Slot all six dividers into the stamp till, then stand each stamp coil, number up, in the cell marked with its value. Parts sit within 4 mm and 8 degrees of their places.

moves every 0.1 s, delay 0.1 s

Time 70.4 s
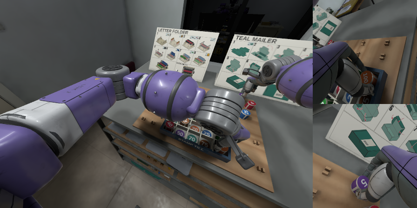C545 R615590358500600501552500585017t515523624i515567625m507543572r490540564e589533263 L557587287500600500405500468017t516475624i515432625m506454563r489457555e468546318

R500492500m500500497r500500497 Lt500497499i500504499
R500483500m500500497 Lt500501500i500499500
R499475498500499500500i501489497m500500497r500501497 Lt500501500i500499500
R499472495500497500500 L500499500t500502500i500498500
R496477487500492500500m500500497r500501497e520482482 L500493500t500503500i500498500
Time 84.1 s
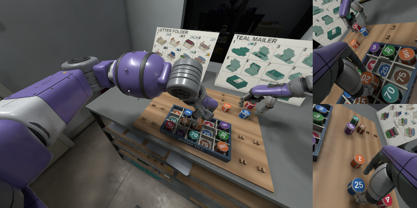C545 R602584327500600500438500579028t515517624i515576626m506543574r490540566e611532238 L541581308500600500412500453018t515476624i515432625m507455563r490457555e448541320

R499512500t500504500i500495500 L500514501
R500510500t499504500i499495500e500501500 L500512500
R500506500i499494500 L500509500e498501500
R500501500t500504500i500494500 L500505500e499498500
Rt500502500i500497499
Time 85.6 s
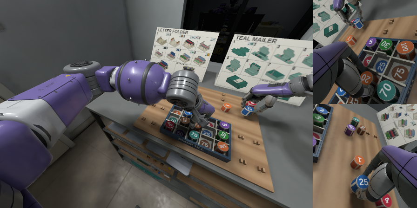C545 R601582327500600500438500578016t515524624i516568625m506543567r490540559e611530237 L541587309500600500412500453020t514477624i514430625m507455563r490457555e447544320

R480489490500510500500m500500497r500501498 L500484502500499500500t500506500i500493500m500501505r500501505
R472496486500512500500 L501486506m500502507r500502508
R466499484500513501500e507487480 L502492518500498500500t501502500m500501507r500502507
R463499483500513501500i501488497m500501499r500501499e504484484 L504497530500497500500m500500506r500501505
R462500482500513500500 L506499541500496500500
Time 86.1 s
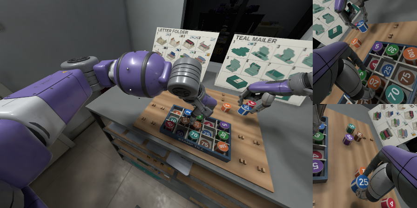C545 R589576321500600500454500589016t515524624i516568625m506543564r490541557e615524228 L541581312500600500413500451029t514484624i514423625m507457570r490459563e447541320

R461500482500513500500 L507500548500496500500r500500502
R462501482499513501500 L507501550500496500500
R462500483499513501500 L508500551501496500500
R462500483500513501500 L508500551501496499500e511496501
R462500483500514501500 L507500552501495499500
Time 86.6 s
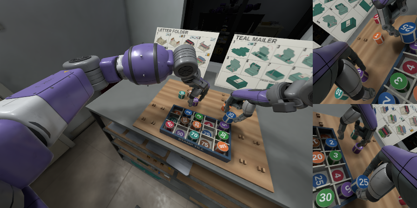C545 R569576311501600500476500597017t515524624i515568625m506544563r490542556e615518225 L545581337499600500417499445030t515484624i514423625m507456574r490460566e450541320

R468500485499514501500 L506500548501496500500
R473500487499513500500 L506500544501496500500
R481504491500510500500 L505501534501496500500
R490507496500506500500e495498510 L504504520
R495509498 L502507510501498500500
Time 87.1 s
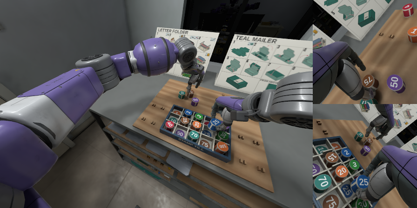C545 R553577303500600500499500600017t515524624i515568625m506544563r490542556e612516233 L547581362500600500421499439030t515484624i514423625m507456574r490460566e459540320

R499509499 L500508503e501500500
R500505500 L500505500500500499500
hold
L500501500500500500500
R500500500500501500500
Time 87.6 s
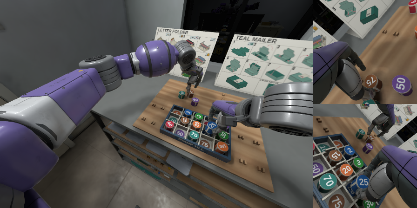C545 R551580303500600500502500600017t515524624i515568625m506544563r490542556e611516234 L548584364500600500422500438030t515484624i514423625m507456574r490460566e460540320

hold
hold
R500507500 L500507499t500497500i501503500
R500513499 L500513498t500495500i501505500
R500514500 L500514499t500495500i500505500
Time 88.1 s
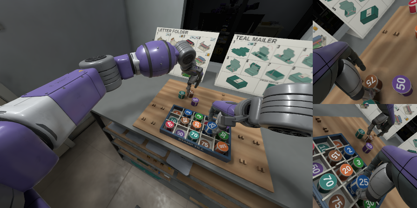C545 R551581303500600500503500600017t515524624i515568625m506544563r490542556e611517235 L548585364500600500422500437029t515484624i515423625m507456574r490460566e460541320

R500513500 L500510499t500496500i500505500
R500509500 L500506500t500496500i500505500
R500505500 L500502500t500496500i500505500
R500502500 Lt500496500i500505500
Lt500499500i500502500
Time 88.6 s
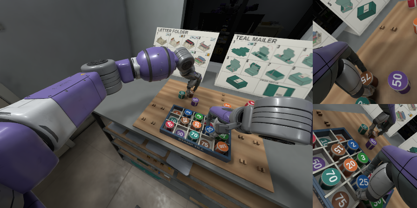C545 R551587303500600499503501600017t515524624i515568625m506544563r490542556e611521236 L548590364500600500422500437019t515477624i515431626m507456574r490460566e460543320

Lt500495499i501506499r500500499
Lt500491498i501510497m500500497r500500497
Rt500509498i501491498r500501500 Lt500489498i501511497
R500501500t500503500i500497500r500501500 Lm500500497r500500497
Rt500499500i500501500r500499500 L500499500t501487497i502511497m500500497r500500497
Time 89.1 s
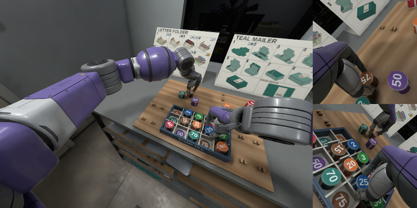C545 R551587303500600499503501600017t515524624i515568625m506544563r490543556e611521236 L548590364500600500422500437017t515477624i515433625m507456571r490460564e460543320

Ri500501500r500499500 L500493500m500500497
R500500500t500498500i500502500 L500485500m500500497r500500497
R500493500t500497500i500503500 L500477499500501500500
R501485501t500494500i500508500m500500502r500500502 L500472496500502500500i501512497m500500497r500499497
R503484502500499500500t500494500m500499506r500499505 L499477487500504500500
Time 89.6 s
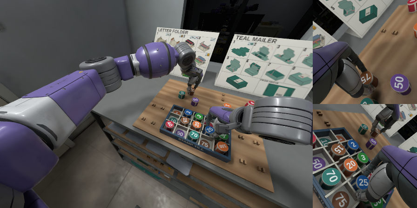C545 R551586303500600499503500600021t515521624i515570626m506544563r490542556e611520236 L548584363500600500422500438017t515476624i516432625m507456567r490460559e459540320

R509488505500498500500t500496500m500498507r500499505 L499484477500507500500m500500497r500499498
R521493512500496500500t500499500m500499507r500499506e504495488 L499493465500508501500e488495501
R532498519500494500500m500500505r500499505e506499486 L499498457500509501500m500499498r500499499
R542500524500493500500m500501504r500499504e505502488 L498500452499509500500
R547500527500493500500e504502491 L498500451499509500500
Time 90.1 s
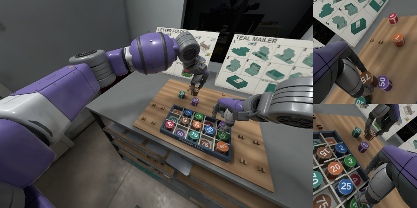C545 R560581308500600499497501600029t515516624i515577626m506543572r490541564e613517231 L548576349500600501415500448017t515476624i515432625m507456564r490458557e454537321

R549500528501494500500r500500501 L498501451499509500500
R550500529501494500500 L498501451499509500500
R548500528501493500500 L498501453499509500500
R549500528500493500500 L498500451499510500500
R548500528500494499500 L498500451500509500500
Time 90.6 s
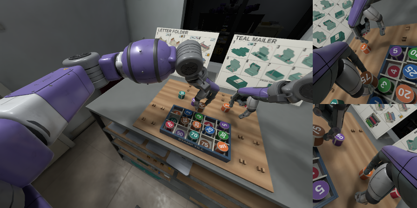C545 R586581324499600500484500599029t515516624i515577626m506543574r490540566e614521230 L547577323500600500407500463017t515476624i515432625m507455563r490458556e450539321

R548500528501494499500 L499500453500509501500e506499501
R547500527501493499500 L499500455499509501500e508498501
R545500525501494499500 L499500460499509500500e509499500
R536501521500495499500 L498503469499508500500
R525504514500495499500 L499506480499506500500
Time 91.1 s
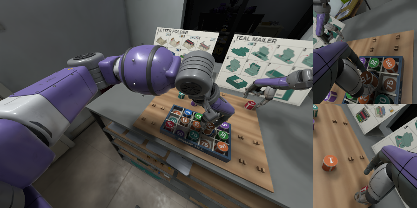C545 R611581339499600500473500596029t515516624i515577626m506543574r490540566e607529244 L546576298500600501402500479017t515476624i515432625m507455563r490458556e453539321

R514507508 L500508489500504500500
R506509503 L500510496
R502507500 L500507500
hold
hold
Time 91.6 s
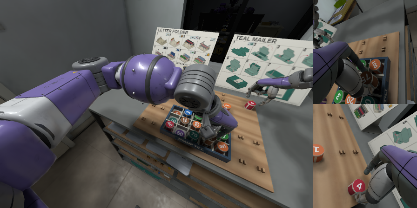C545 R617584342500600500468500595029t515516624i515577626m506543574r490540566e601533253 L546581292500600500401500486017t515476624i515432625m507455563r490458556e454542320

R501506500t500502500i500498500 L499507500
R501512500500499499500t500505500i500494500 L499513500
R501513500 L499515500
R501510500t500504500i500494500 L500513500
R500505500t500504500i500494500 L500508500
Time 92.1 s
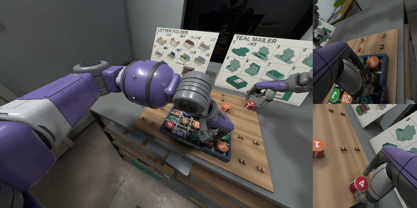C545 R618588342501600500468500595023t515520624i515573626m506543574r490540566e600535253 L546585292500600500401500486017t515476624i515432625m507455563r490458556e453544320

Rt500504500i500494500 L500505500
Rt500504500i500494500
R500501500t500502500i500496499
Rt500506499i501492498m500500498r500500499
Rt501511497i502488496m500500497r500500497
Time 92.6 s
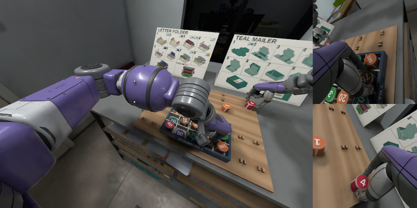C545 R618589342501600500468500595018t515523625i515568626m506543574r490540566e600536253 L546588292500600500401500485017t515476624i515432625m507455563r490458556e453546320

Rt501512497m500500497 Lt501491498i501509498r500499499
Rt501513497i502488497m500500497r500500497 L500501500t500497500i500503500r500499500
R500498500m500500497r500500497 Lt500501500i500499500r500501500
R500491500m500500497 Lt500501500i500499500r500501501
R500483500m500500497r500500497 L500500500t500502500i500499500
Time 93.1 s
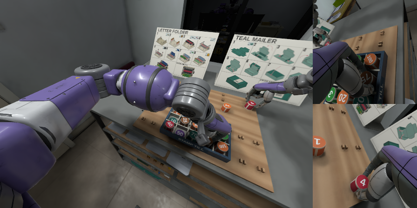C545 R618590342501600500468500595017t515523624i515567625m506544570r490540562e600536253 L546588292500600500401500485018t515476624i514431626m507455563r490457556e453546320

R499475499 L500494499t500503500i500498500
R498471497m500500497r500501497e506483492 L500487500t500506500i500494500m500500502r500500501
R493478491e513483483 L500484502t500506500i500493500m500501506r500501505
R487487485m500500497r500501498 L501486506500502500500r500501505
R481495479 L502492517500504500500m499500506r500501506
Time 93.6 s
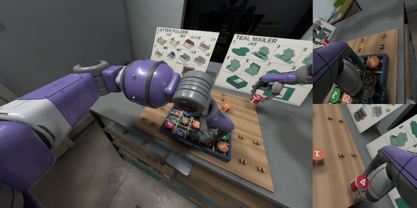C545 R616578341501600500468500595017t515523624i515567625m506544565r490541557e604528249 L546583292500600500401500486027t515482624i514425626m507456565r490458558e454543320

R476499476 L503497530500506500500m499500506r500501505
R471500476500500501500m500501499r500502499 L503500541500508500500
R467500478e512491474 L503500548500508500500e494496500
R464500480e508490479 L504500550500507500500e498495501
R462500480e506491483 L504500552500508500500
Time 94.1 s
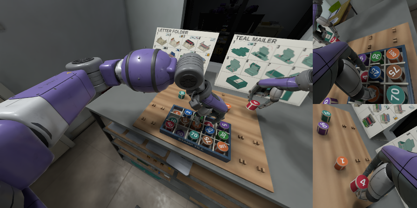C545 R603576328501600500468500595017t515523624i515567625m506545563r490543556e613524233 L547581310500600500400500497030t515484624i515423626m506456573r490460566e450541320

R460501482e503491489 L504500550500508500500
R457500484e501491494 L505500550501508499500m500500501
R453500486 L504501549501508499500
R452500487 L503501544501507500500
R449500488 L503502533501506500500
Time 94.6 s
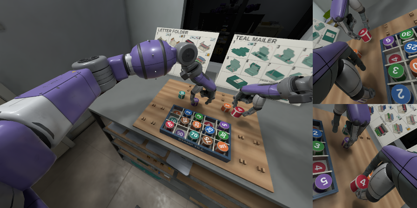C545 R580576319501600500468500595018t515523624i515567625m506545563r490543556e615519227 L549581337500600499401500512030t515484624i515423626m506457574r490460566e456541320

R450501490 L502505521501505500500
R461502493 L500507510501503500500
R473505496e494496512 L500508504
R486509498 L500506501
R496510499t502513497i501488497
